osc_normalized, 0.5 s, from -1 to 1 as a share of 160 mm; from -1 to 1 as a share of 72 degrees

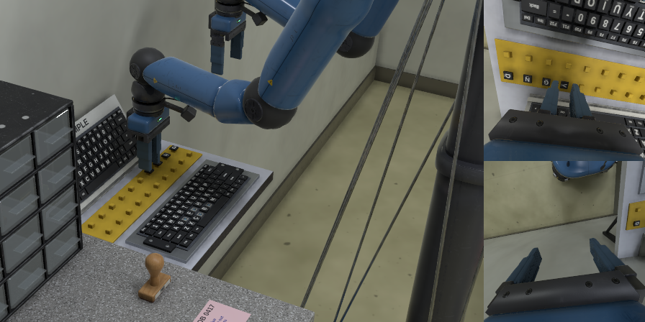R 511 -260 146, 0 0 -100, 0 100 0, 94. L 529 79 40, 0 0 -100, -1 100 0, 25. Base. Camera -233 1360 952, 33 -79 -52, -91 -42 5

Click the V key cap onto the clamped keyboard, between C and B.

[0.000, 0.000, 0.000, 0.000, 0.000, 0.000, -1.00, 0.004, 0.000, -0.092, 0.001, 0.002, 0.000, 0.47, 0.000, 0.000, 0.000]
